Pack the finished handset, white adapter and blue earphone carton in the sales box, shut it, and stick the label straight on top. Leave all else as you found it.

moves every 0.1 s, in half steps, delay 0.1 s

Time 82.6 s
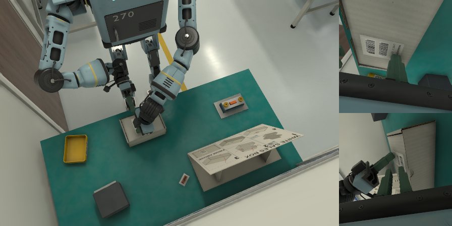C568 R469783367536535413487594532015e389733378 L475789345469594487538500407000e532714415

L489502528
L493516519
L497520505
L500514500
hold
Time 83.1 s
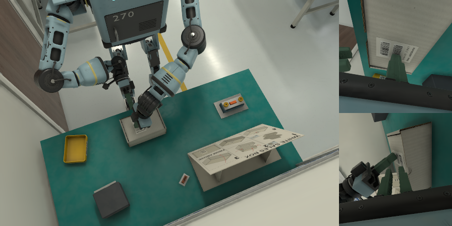C568 R469782368536534413487594532015e389733378 L473790350469594486538499408000e534714416

hold
R500500500 L494492516
L488482530
L488488530
L490504525
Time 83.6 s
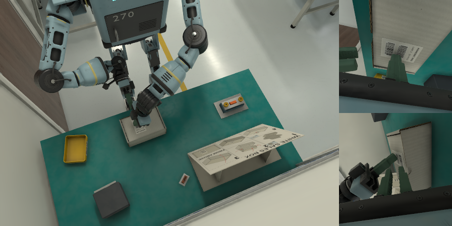C568 R469782369536534413487594532015e389733378 L472789353469594487538499408000e537712416

L494516514
L499518504
L500514500
L500506500
hold
